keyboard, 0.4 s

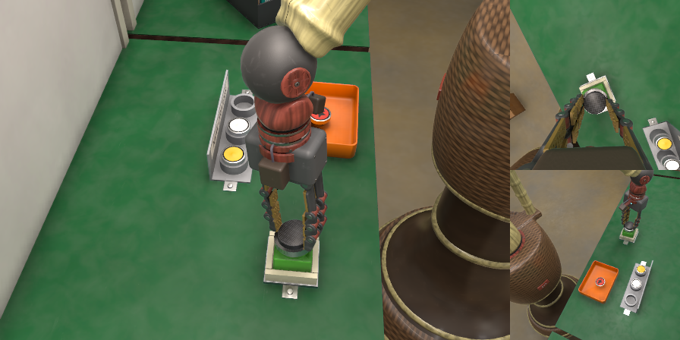R 48 635 445, 10 99 -6, -88 11 46, 47. Camera 738, -1 76 65, 100 1 0

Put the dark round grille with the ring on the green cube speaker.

> d3 f2 s2 i3 j5 x6
